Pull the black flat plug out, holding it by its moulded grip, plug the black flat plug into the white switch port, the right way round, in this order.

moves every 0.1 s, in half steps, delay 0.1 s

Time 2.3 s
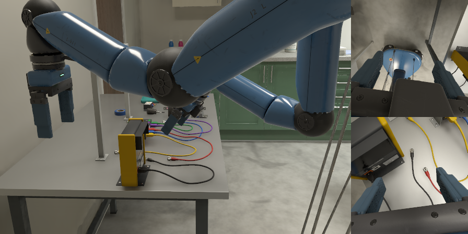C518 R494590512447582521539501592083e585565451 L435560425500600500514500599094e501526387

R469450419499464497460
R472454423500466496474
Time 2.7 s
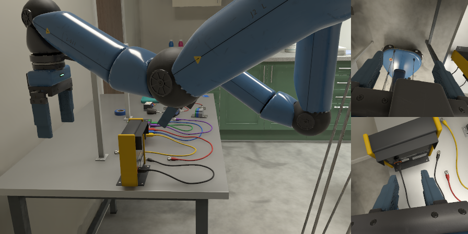C518 R488580495445583508515500599043e583565454 L435560425500600500514500599094e501526387

R488480465501484498500
R494488483500492500500
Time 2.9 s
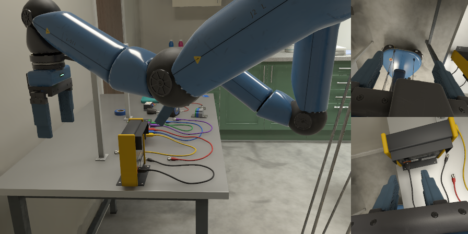C518 R487578491446584505509500600043e581565455 L435560425500600500514500599094e501526387

hold
hold
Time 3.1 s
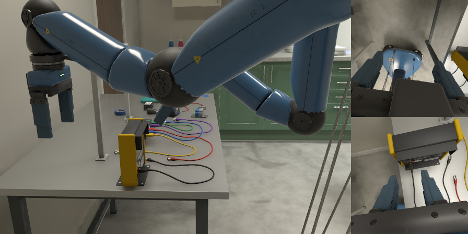C518 R486577490446584504508500600043e581565455 L435560425500600500514500599094e501526387

hold
R500504500 L500504500
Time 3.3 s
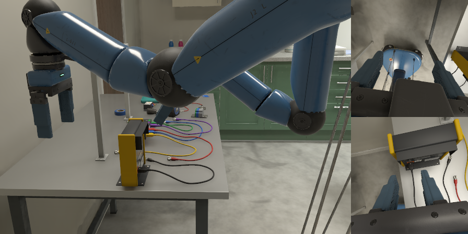C518 R487577490446584504508500600043e581565455 L435560425500600500514500599094e501526387

R500514500e500514500 L500514500e500514500
R501528498e500532500 L500528500e500530500
